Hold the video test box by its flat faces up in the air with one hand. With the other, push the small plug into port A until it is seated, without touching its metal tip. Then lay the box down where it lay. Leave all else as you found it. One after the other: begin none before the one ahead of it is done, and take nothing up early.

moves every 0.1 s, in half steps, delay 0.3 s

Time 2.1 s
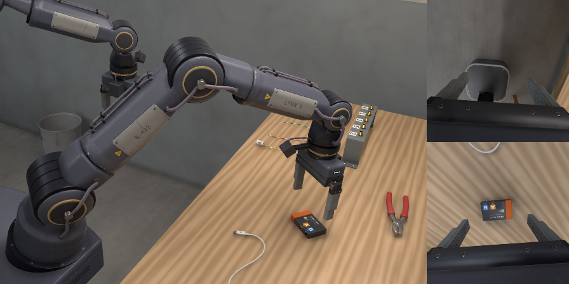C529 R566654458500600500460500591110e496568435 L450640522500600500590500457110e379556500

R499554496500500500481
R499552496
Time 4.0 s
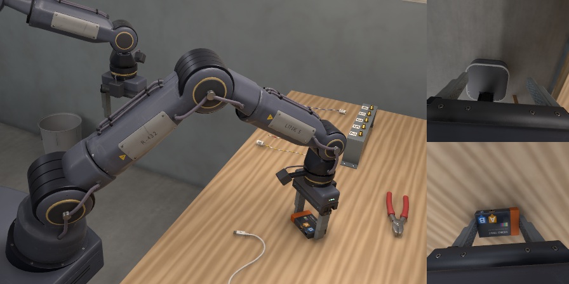C529 R566671457500600501460500591074e500574436 L450640522500600500590500457110e379556500

R497480500 L507500480494502492496
R493462498500498500500 L519502458485506484488
R480446487499486498500 L533502433475512474500
R464442479499474498500 L544502412468516467480
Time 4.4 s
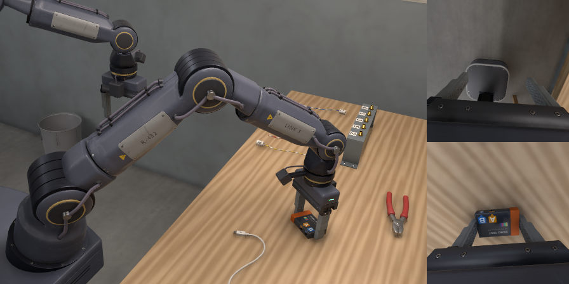C529 R566671457500600501460500591074e500574436 L450640522500600500590500457110e379556500

R447446469500460500500 L547502400464516462500
R434456462498450501500 L549502399463516460489
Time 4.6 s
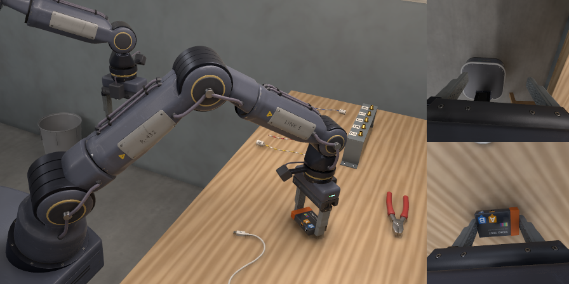C529 R566667457500600501459499591074e499572436 L452641518506600495589493455110e377556500

R432462459498448501500 L547500400463516460500
R433464460500448500500 L549498399461516461492
